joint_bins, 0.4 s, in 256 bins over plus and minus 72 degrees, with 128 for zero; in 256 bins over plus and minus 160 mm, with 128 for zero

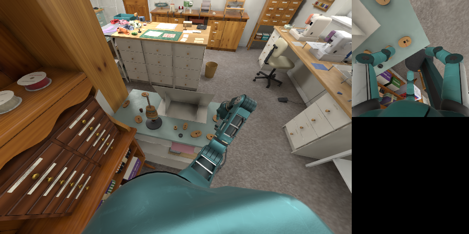R joints 64 41 91 29 -103 141, 347 -440 965, -4 -3 -100, -98 20 3, 75, tips 0 -46 153, 40 23 152, -39 23 152. Torso joints 653. Base. Head -24 52. Camera 98 -31 1541, 56 -25 -79, -41 -91 0

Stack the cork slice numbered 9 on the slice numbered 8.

123 129 115 115 120 88 151 128 127 128 129 128 128 127 128 128 128 128 128 128 128 128
